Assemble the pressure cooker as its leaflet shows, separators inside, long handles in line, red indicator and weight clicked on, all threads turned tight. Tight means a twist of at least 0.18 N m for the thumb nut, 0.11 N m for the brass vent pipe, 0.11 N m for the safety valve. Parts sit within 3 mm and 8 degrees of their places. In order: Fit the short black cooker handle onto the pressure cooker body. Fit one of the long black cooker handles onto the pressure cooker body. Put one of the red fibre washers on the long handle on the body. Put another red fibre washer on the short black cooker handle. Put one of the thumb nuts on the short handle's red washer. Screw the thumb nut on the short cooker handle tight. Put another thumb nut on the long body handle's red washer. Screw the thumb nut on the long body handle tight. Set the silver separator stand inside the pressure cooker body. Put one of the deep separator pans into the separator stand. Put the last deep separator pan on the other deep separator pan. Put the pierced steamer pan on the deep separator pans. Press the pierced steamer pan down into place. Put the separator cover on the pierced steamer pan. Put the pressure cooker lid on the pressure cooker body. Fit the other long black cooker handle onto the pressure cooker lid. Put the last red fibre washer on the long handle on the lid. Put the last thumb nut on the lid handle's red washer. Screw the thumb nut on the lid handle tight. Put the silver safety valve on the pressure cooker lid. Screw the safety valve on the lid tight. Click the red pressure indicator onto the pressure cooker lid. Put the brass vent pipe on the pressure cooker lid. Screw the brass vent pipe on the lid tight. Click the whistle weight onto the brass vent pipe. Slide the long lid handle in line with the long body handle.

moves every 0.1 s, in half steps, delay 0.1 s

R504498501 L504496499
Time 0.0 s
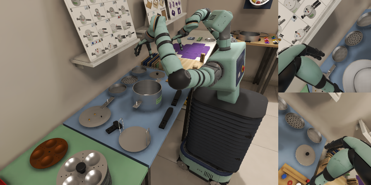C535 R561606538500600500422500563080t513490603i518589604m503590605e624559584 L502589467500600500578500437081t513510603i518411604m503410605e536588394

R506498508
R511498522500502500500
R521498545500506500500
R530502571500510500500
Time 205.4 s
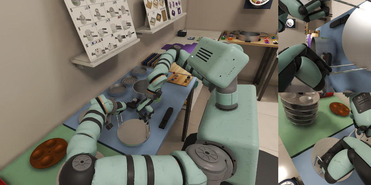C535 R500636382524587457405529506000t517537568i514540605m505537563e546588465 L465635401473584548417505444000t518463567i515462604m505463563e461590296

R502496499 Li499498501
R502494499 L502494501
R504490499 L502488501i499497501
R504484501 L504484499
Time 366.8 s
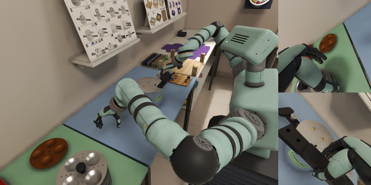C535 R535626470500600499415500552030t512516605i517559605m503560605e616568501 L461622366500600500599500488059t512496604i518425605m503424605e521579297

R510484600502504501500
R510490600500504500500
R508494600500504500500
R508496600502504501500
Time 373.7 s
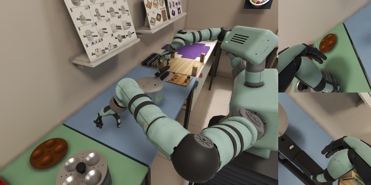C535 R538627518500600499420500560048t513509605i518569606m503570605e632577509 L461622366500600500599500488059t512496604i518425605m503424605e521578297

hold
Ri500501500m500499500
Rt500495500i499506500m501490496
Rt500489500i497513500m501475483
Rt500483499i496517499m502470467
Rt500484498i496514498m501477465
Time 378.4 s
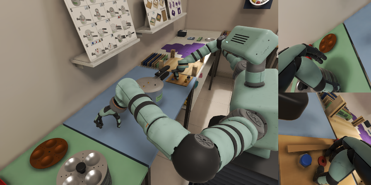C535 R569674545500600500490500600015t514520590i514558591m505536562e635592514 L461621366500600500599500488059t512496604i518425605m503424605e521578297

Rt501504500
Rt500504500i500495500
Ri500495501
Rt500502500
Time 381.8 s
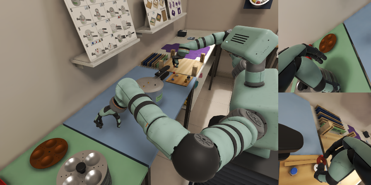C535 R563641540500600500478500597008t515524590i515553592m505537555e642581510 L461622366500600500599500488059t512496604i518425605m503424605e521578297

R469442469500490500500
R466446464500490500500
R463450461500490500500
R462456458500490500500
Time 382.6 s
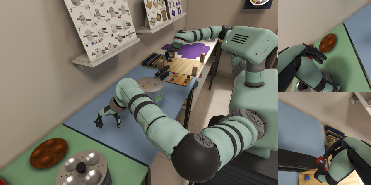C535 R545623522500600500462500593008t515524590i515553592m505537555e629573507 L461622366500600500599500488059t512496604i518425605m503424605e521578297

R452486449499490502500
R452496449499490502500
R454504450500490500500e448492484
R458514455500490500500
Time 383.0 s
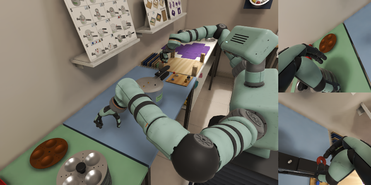C535 R534622511500600500455500589008t515524590i515553592m505537555e619571503 L461622366500600500599500488059t512496604i518425605m503424605e521578297

R466520464499492502500
R480520476498494501500
R491516487
R499506496500498500500t500502500
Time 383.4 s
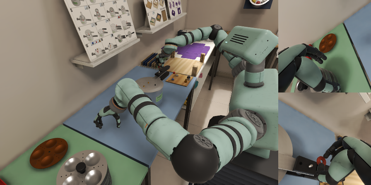C535 R528627505500600499451501587008t515524590i515553592m505537555e613572502 L461622366500600500599500488059t512496604i518425605m503424605e521578297

R502500501i501497499m500500501
Rm500500502
hold
hold
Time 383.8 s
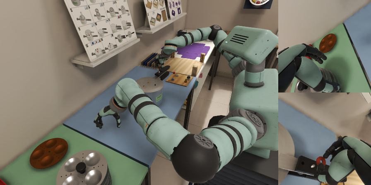C535 R528627505500600500451501587008t515524591i515552591m505537556e612572502 L461622366500600500599500488059t512496604i518425605m503424605e521578297

hold
hold
R504496501
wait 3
R504510501
R506522502
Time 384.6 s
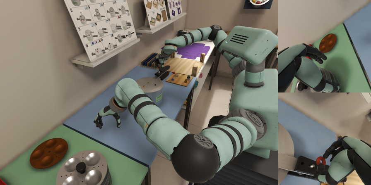C535 R528628505500600500451500587008t515524591i515552591m505537556e612573503 L461622366500600500599500488059t512496604i518425605m503424605e521578297

R506524502
R504522501501500502500
R502516501
R502506501
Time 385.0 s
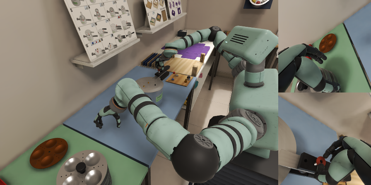C535 R528634506500600500451500587008t515524591i515552591m505537556e612575504 L461622366500600500599500488059t512496604i518425605m503424605e521578297

R501500498
hold
R502500499
R504500499
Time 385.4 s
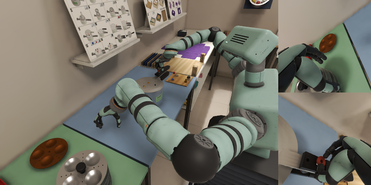C535 R528634505499600500451500587008t515524591i515552591m505537556e612575504 L461622366500600500599500488059t512496604i518425605m503424605e521578297

R504500499
R506500500
R504500501
R503498503
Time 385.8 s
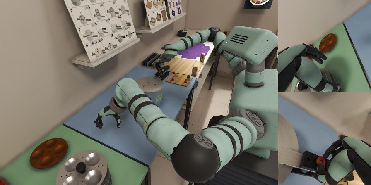C535 R529635505499600500451500587008t515524591i515552591m505537556e612575504 L461622366500600500599500488059t512496604i518425605m503424605e521578297

R501498502
R502500501
Ri500498499
R502500501
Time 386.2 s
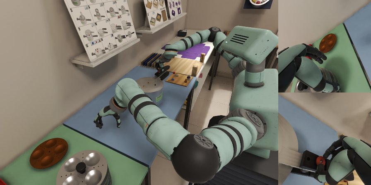C535 R529635506499600500451500587008t515524591i515552591m505537556e612575504 L461622366500600500599500488059t512496604i518425605m503424605e521578297

Rt501504498i500497499
hold
hold
R502504499
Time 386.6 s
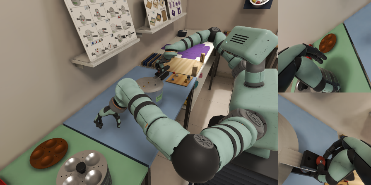C535 R528635506499600500451500587008t515524591i515552592m505537556e612575504 L461622366500600500599500488059t512496604i518425605m503424605e521578297

R502510499
R502510501
R502506501t500503499
Rt500501500i500499500
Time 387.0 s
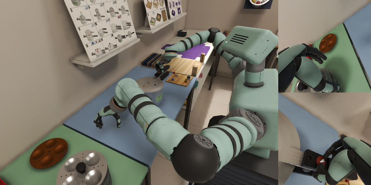C535 R528638506499600500451500587008t515524591i515552592m505537556e612576504 L461622366500600500599500488059t512496604i518425605m503424605e521578297

Rt500499500i500501500
Rt500498500i500502500
Rt500497500i500503500
Rt499496500i499505500m500500501
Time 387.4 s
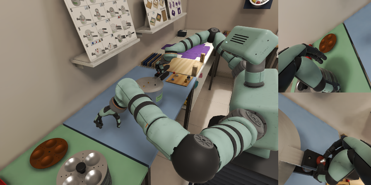C535 R528638506499600500451500587010t515523591i515553592m505537556e611577504 L461622366500600500599500488059t512496604i518425605m503424605e521578297

Rt499492500i499509500m500499503
Rt499494500i499508500m500499504
Rt499496500m500500504
Rm500500503
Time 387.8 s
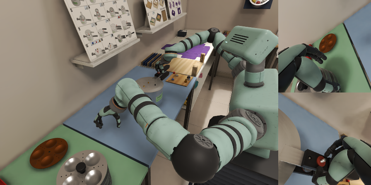C535 R528638506499600500451500587021t514516591i514562592m505536560e612576504 L461622366500600500599500488059t512496604i518425605m503424605e521578297

hold
R504490499
R504480499m500500501
R502468501
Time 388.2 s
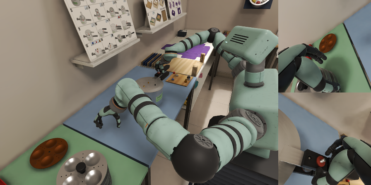C535 R529637505499600500451500587022t514515591i514563592m505536562e612576504 L461622366500600500599500488059t512496604i518425605m503424605e521578297

R502460501
R502458499
R502460499
R502474499
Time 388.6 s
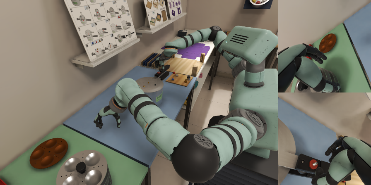C535 R528629505499600500451500587022t514515591i514563592m505536562e613572503 L461622366500600500599500488059t512496604i518425605m503424605e521578297

hold
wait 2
Ri500501501
Rt500496506i500507508m499501510
Rt500487512i501516512m499512529
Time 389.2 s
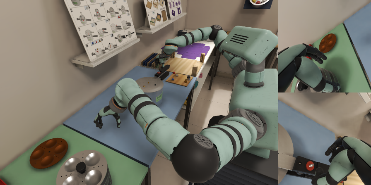C535 R528627505499600500451500587022t514515591i514563592m505536563e613572503 L461622366500600500599500488059t512496604i518425605m503424605e521578297

Rt502479512i503522511m499531540
Rt500479507i505518505m501549533
Ri505508501m501539516
Rt498494500i504503500m501525503
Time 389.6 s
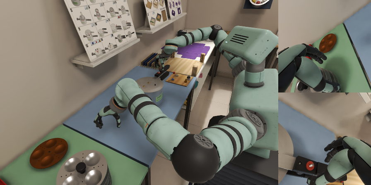C535 R528627505499600500451500587072t515494604i517588605m504571605e613572503 L461622366500600500599500488059t512496604i518425605m503424605e521578297

Rt499497499m501512499
hold
Rm500504500
hold
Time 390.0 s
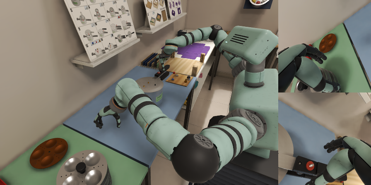C535 R528627505499600500451500587080t513490603i520588604m506589605e613572503 L461622366500600500599500488059t512496604i518425605m503424605e521578297

hold
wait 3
R513498512500506500500t500503501i500498501m500499500
R527498528500512500500t499513502i500490501m500493500
R547498548500522500500t500518502i500485501m500488500
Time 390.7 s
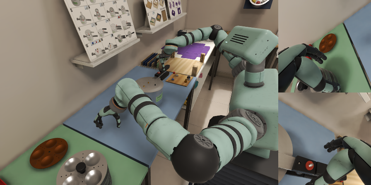C535 R531627508499600500455500589080t513493604i520586605m505588605e615572503 L461622366500600500599500488059t512496604i518425605m503424605e521578297

R563500565500530500500m500488500
R572506576500536500500t500511500i500490500m500488500
R575510581500538500500t500509500i500490500m500488500
R575516581501538498500t500505500i500496500m500489500
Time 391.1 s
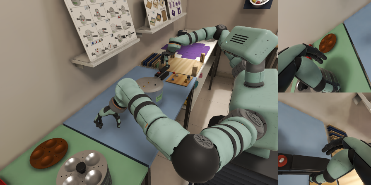C535 R544628522499600500476500597053t513508605i520572606m505575605e626574507 L461621366500600500599500488059t512496604i518425605m503424605e521578297

R574524578501538498500t500504500i500496500m500495500
R572532576501538498500m500499500
R569542573500538500500t500513498i500492499m500496499
R564552568500538500500t500502500i500498500m500498500
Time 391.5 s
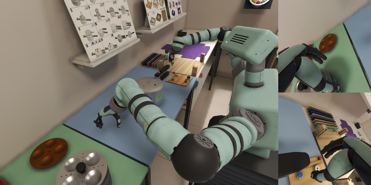C535 R559635540500600499505501600042t513513605i520567606m505568605e634578509 L461622366500600500599500488059t512496604i518425605m503424605e521578297

R558564562502538499500t501512498i500493499m500492499
R547572548502536499500t500494500i500502500m500501500
R534570534500532500500i500502500
R521554520500522500500
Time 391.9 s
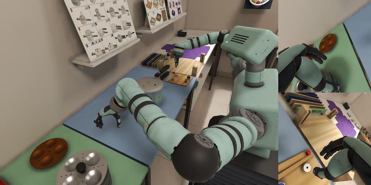C535 R571650552500600499533501595031t513519604i520562605m505563605e633585512 L461621366500600500599500488059t512496604i518425605m503424605e521578297

R512534510502512501500
R506514502502506501500
hold
hold
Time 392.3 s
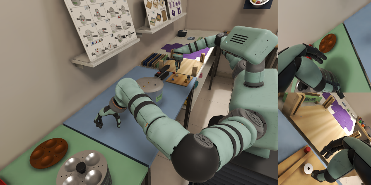C535 R573657555500600500541500591040t513513604i520565605m505566605e631587512 L461621366500600500599500488059t512496604i518425605m503424605e521578297

hold
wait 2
R501496496
hold
R501496498
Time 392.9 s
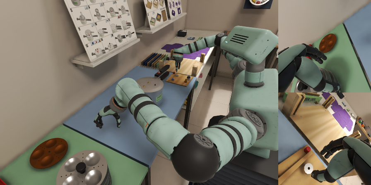C535 R573657554500600500541500591040t513513604i520565605m505566605e631587512 L461621366500600500599500488059t512496604i518425605m503424605e521578297

hold
hold
R502518499
R502538499
R502544499
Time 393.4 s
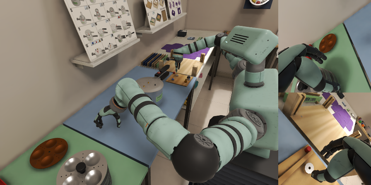C535 R573660554500600500541500591040t513513604i520565605m505566605e630589513 L461621366500600500599500488059t512496604i518425605m503424605e521578297

R504540499500502500500
R502528499
R502516499
R502512499
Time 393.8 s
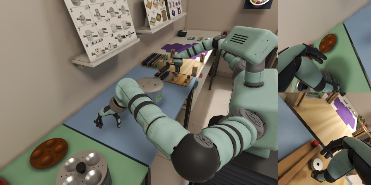C535 R573668554500600500542500591040t513513604i520565605m505566605e628592513 L461621366500600500599500488059t512496604i518425605m503424605e521578297

R502510499
R501504498
hold
hold
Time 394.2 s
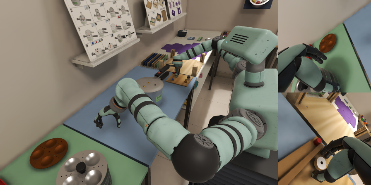C535 R573671554500600500541500591040t513513604i520565605m505566605e628593513 L461621366500600500599500488059t512496604i518425605m503424605e521578297

Rt500503500i500497500m500498500
Rt500505500i500495500m500496500
hold
Rt500504500i500495500m500496500
Rt500503500i500495500m500496500
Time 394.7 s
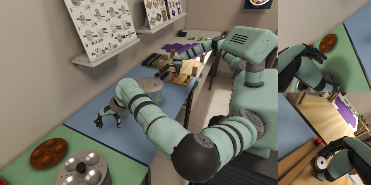C535 R573671554500600500541500591032t513517604i520561605m505563605e628593513 L461621366500600500599500488059t512496604i518425605m503424605e521578297

Rt500503500i500495500m500496500
Rt500503500i500495500m500496500
Rt500503500i500495500m500496500
Rt500503500i500495500m500496500
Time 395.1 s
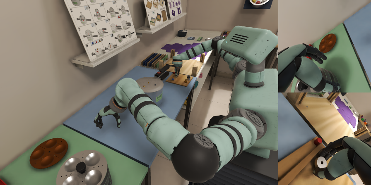C535 R573671554500600500541500591024t513520604i520555605m505558605e628593513 L461621366500600500599500488059t512496604i518425605m503424605e521578297

Rt500499501i500500499m500496501
Rt500498500m500496500
Rt500503500i500497500m501500500
Rt500509498i499495500m500499499
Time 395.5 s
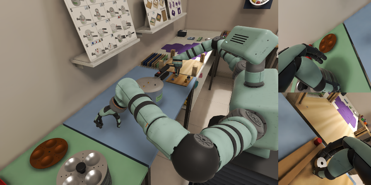C535 R573671554500600500541500591023t513519605i520554605m505554606e628593513 L461621366500600500599500488059t512496604i518425605m503424605e521578297

Rt500511498i499494500m500499499
R502496499t500508498i499496499
R502490499t501508498i499495498m500497498
R502480499
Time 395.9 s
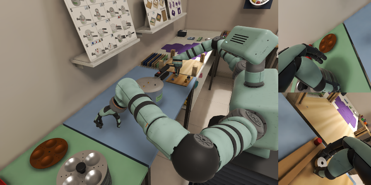C535 R573670554500600500541500591020t513522604i520553606m505555605e628592513 L461622366500600500599500488059t512496604i518425605m503424605e521578297

R502470499e499486496
R502462499t501508498m500497499e500478494
R502458499t501509498e499482496
R505458497
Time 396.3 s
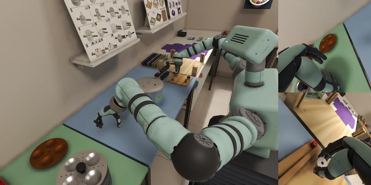C535 R573664554500600500541500591019t513522604i520553605m505555604e629588512 L461621366500600500599500488059t512496604i518425605m503424605e521577297

R522454487
R542454474i499494498
R557478466t501510498m500496499
R567506460t501511497
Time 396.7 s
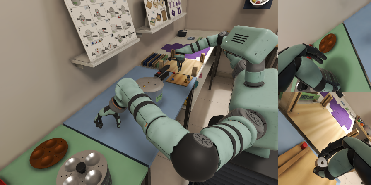C535 R579655551499600500541500591019t513522604i520553605m505555604e640584511 L461622366500600500599500488059t512496604i518425605m503424605e521577297

R564520462
R559522466
R542514474
R528504483
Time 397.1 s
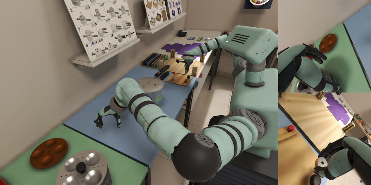C535 R593660542499600500541500591019t513522604i520553605m506555605e651586510 L461621366500600500599500488059t512496604i518425605m503424605e521577297

hold
hold
R502496499
hold
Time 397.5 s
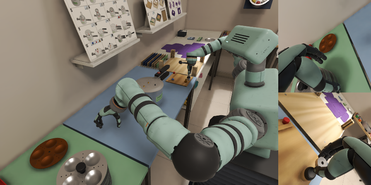C535 R594660542500600500541500591019t513522604i520553605m506555605e653586510 L461622366500600500599500488059t512496604i518425605m503424605e521577297

hold
B506507501
B515519502
B524529503
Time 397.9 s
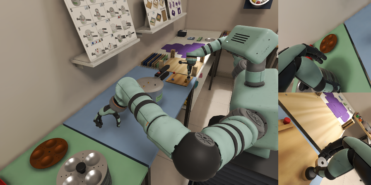C535 R591660541499600499541501591019t513522604i520553605m506555605e648586508 L459620365499600499599501488059t512496604i518425605m503424605e517577295

B530536503
B532539504
B530536504
B523528503
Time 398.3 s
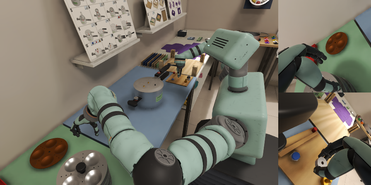C535 R566660532501600500540500592019t513522604i520553605m506555605e627586502 L435623355500600500599500489059t512496604i518425605m503424605e498577287

R512498501 B513517502
hold
hold
L507494504500500500500
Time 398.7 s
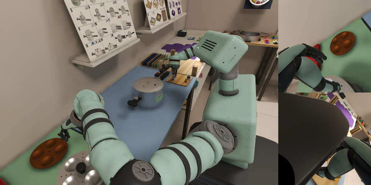C535 R562660530500600500540500592019t513522604i520553605m506555605e622586500 L432621353499600500599501489059t512496604i518425605m503424605e493577284

hold
hold
hold
hold
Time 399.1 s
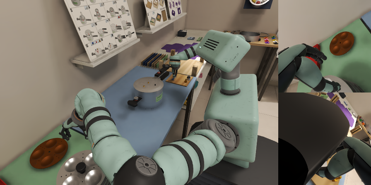C535 R562660530500600500540500592019t513522604i520553605m506555605e621586500 L431622353500600500599500490059t512496604i518425605m503424605e493577285

hold
hold
hold
R499482498500494500500
